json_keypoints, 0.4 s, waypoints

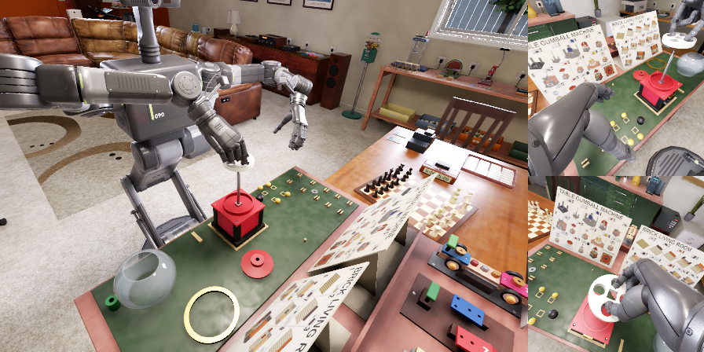R 478 -17 301, -1 34 -94, 100 2 0, 15, tips 15 25 124, 16 65 125, 7 45 62, -10 43 56, -22 42 51. L 412 273 241, -18 -51 -84, -94 34 0, 96, tips 15 16 122, 21 -109 122, 4 -109 124, -13 -110 120, -28 -105 102. Base. Camera 918 -409 680, -53 61 -59, 72 69 7
{"right": {"points": [478.8, -57.4, 414.2, 460.7, -17.3, 301.2, 495.3, -16.7, 301.2], "thumb": [15.3, 25.4, 124.1], "index": [15.6, 64.9, 125.4], "middle": [6.6, 45.2, 62.5], "ring": [-9.9, 42.5, 55.9], "little": [-22.0, 41.9, 51.1]}, "left": {"points": [434.2, 334.1, 341.5, 357.7, 292.3, 240.7, 466.9, 253.2, 240.8], "thumb": [15.1, 15.6, 121.5], "index": [21.3, -108.7, 122.4], "middle": [4.1, -109.5, 123.9], "ring": [-12.5, -109.5, 119.8], "little": [-27.6, -105.3, 101.6]}, "base": [0.0, 0.0, 0.000]}

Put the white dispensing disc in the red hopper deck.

{"right": {"points": [472.6, -51.2, 293.9, 463.1, -10.5, 181.0, 483.5, -10.5, 181.1], "thumb": [17.0, 42.1, 120.0], "index": [17.3, 48.5, 119.8], "middle": [6.6, 44.5, 63.3], "ring": [-10.1, 42.0, 56.3], "little": [-21.7, 42.0, 51.3]}, "left": {"points": [434.3, 333.7, 341.9, 357.8, 292.1, 241.0, 467.0, 252.9, 241.1], "thumb": [15.2, 15.7, 121.5], "middle": [4.1, -109.0, 124.2], "ring": [-12.5, -109.4, 119.9], "little": [-28.2, -107.0, 100.4]}, "base": [0.1, 0.0, 0.000]}
